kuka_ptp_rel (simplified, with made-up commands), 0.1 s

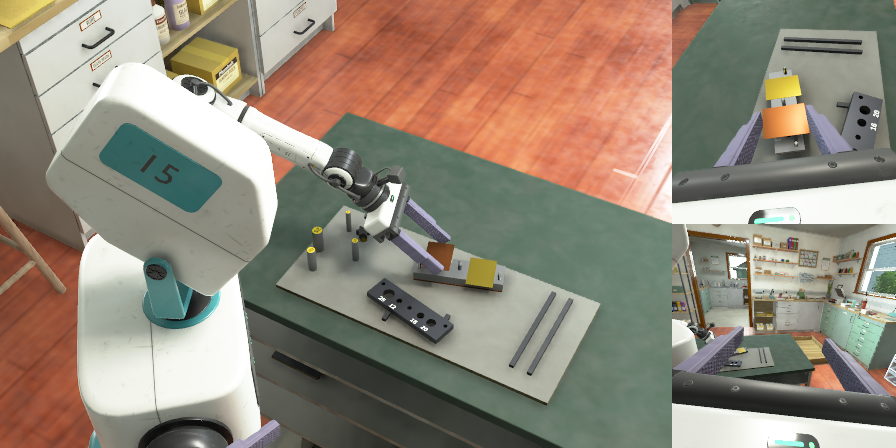R joints -4 52 112 142 -41 94 23, 191 -297 466, 84 54 -7, 53 -84 -8, 128. L joints 98 83 -122 109 -100 22 5, 527 364 69, 64 -30 -71, -42 -91 0, 70. Torso joints 347. Base. Camera 161 -837 1363, 10 71 -70, 98 -19 -5

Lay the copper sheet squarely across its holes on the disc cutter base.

L: PTP_REL {A1 -0.34, A2 -0.21, A3 -0.08, A4 0.03, A5 -1.29, A6 -0.33, A7 1.45}
L: GRIP(65.2)
